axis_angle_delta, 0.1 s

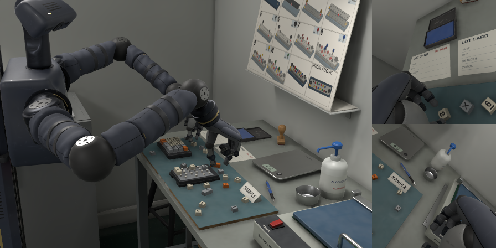R 506 -344 223, -8 -2 -100, 97 21 -9, 12, tips 15 28 124, 15 66 126, 6 43 74, -10 40 66, -21 39 60. L 582 240 42, -6 -4 -100, -78 -62 7, 11, tips 15 -28 125, 15 -65 125, 7 -44 74, -10 -41 66, -22 -39 59. Base. Camera 143 -1485 793, 21 91 -36, 97 -23 1

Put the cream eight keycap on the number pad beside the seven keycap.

right position: 0.0 0.0 0.0; gripper: 1.1; thumb: 0.0 0.0 0.0; index: 0.0 0.0 0.0; middle: 0.0 0.0 0.0; ring: 0.0 0.0 0.0; little: 0.0 0.0 0.0
left position: 0.0 -0.1 -1.3; rotation: 0.36 -0.11 -0.93 0.1; gripper: 0.7; thumb: 0.0 -0.5 0.0; index: 0.0 0.4 0.0; middle: 0.0 0.0 0.0; ring: 0.0 0.0 0.0; little: 0.0 0.0 0.0
